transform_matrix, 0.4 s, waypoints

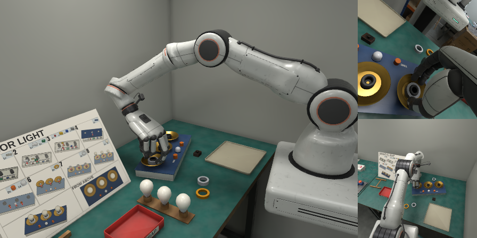R 631 -21 63, 0 0 -100, -99 14 0, 40, tips 19 35 176, 34 96 177, 9 97 177, -14 58 88, -31 57 80. Base. Camera 151 775 594, 39 -84 -37, -91 -41 -1
matrix: -0.138 -0.990 -0.003 0.631 -0.990 0.138 -0.001 -0.021 0.002 0.003 -1.000 0.063; gripper: 0.040; thumb: 0.019 0.035 0.176; index: 0.034 0.096 0.177; middle: 0.009 0.097 0.177; ring: -0.014 0.058 0.088; little: -0.031 0.057 0.080
base: 0.000 0.000 0.000

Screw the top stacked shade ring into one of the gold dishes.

matrix: -0.139 -0.990 -0.004 0.631 -0.990 0.139 -0.002 -0.021 0.003 0.003 -1.000 0.084; gripper: 0.057; thumb: 0.023 0.025 0.177; index: 0.034 0.105 0.178; middle: 0.009 0.104 0.179; ring: -0.014 0.058 0.093; little: -0.030 0.057 0.083
